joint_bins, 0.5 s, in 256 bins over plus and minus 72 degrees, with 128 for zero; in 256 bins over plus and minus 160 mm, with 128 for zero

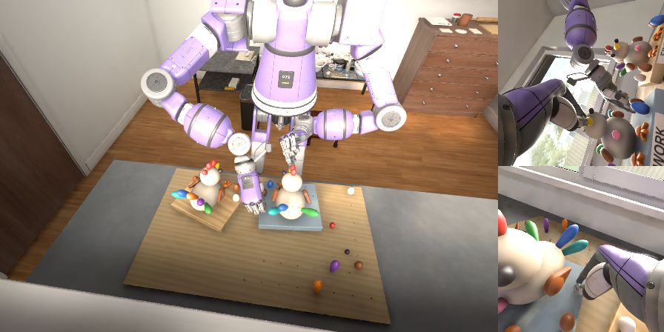R joints 78 40 -103 108 15 -47 102, 435 -30 45, -3 33 -94, 100 9 0, 0, tips 16 38 123, 17 53 124, 6 44 73, -10 40 65. L joints 33 39 -98 118 -92 -82 64, 311 43 140, 94 15 -29, -32 61 -72, 0, tips 15 -39 125, 17 -51 125, 6 -43 74, -10 -40 65. Torso joints 498. Base. Camera 911 -10 728, -69 -10 -72, -14 99 0

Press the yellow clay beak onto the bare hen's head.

128 128 128 127 128 128 128 2 127 127 128 128 128 128 128 128 128 128 128 128 133 128 128 125 132 129 131 0 127 125 127 128 131 127 128 128 125 128 127 127 128 128 128 128
